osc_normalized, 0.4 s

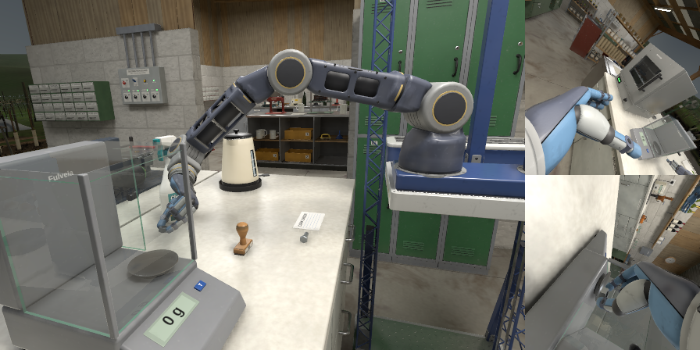R 558 -671 126, 77 -28 -57, 34 94 0, 8, tips 13 23 104, 13 52 105, 6 37 56, -8 35 50. L 634 56 359, 1 -100 -5, -96 -3 28, 81, tips 13 10 103, 18 -89 104, 3 -89 105, -11 -90 102. Camera 1052 -281 396, -91 -32 -27, -32 95 -3

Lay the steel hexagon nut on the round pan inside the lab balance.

[0.075, 0.021, -0.001, 0.000, 0.000, 0.000, 1.00, 0.000, 0.000, 0.000, 0.000, 0.000, 0.000, 0.000, 0.000, 0.000, 0.000, 0.000, 0.000, 0.000, 0.000, 0.000, 0.000, 0.000, 0.000, -1.00, 0.000, 0.000, 0.000, 0.000, 0.000, 0.000, 0.000, 0.000, 0.000, 0.000, 0.000, 0.000]
